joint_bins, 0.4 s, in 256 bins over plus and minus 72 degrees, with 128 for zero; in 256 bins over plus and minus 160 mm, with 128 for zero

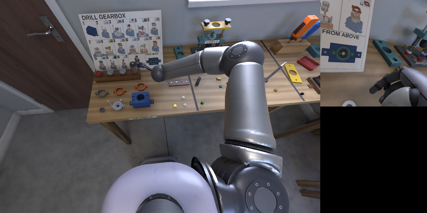R joints 105 20 46 93 52 56 -32, 599 -48 58, 29 29 -91, 71 -70 0, 25, tips 13 13 105, 13 65 105, 5 36 62, -8 34 55. Torso joints 813. Base. Head -6 63. Camera 114 -8 616, 45 -4 -89, -10 -99 0

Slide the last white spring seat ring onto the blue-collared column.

119 122 127 116 126 124 129 79 128 128 128 128 128 128 128 128 128 128 128 128 128 128 128 128 128 128
